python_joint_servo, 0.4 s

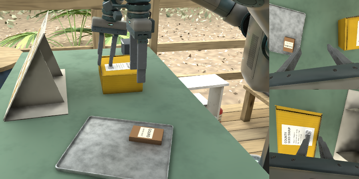R joints 116 0 -113 70 117 -73 -46, 685 89 94, 14 5 -99, 94 32 15, 32. L joints 137 47 -125 111 119 -82 71, 533 290 141, 0 0 -100, 33 -95 0, 100. Torso joints 503. Base. Camera 440 1044 434, 12 -90 -42, -99 -14 1
right.servo_j([2.032, -0.004, -1.977, 1.224, 2.041, -1.269, -0.798])
right.gripper.move(0.032)
left.servo_j([2.391, 0.819, -2.188, 1.930, 2.074, -1.431, 1.237])
left.gripper.move(0.100)
torso.move(0.503)
base.move(0.000, 0.000, 0.000)

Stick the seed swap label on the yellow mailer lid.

right.servo_j([2.113, 0.124, -1.978, 1.321, 2.073, -1.302, -0.839])
right.gripper.move(0.057)
left.servo_j([2.391, 0.819, -2.188, 1.931, 2.075, -1.431, 1.238])
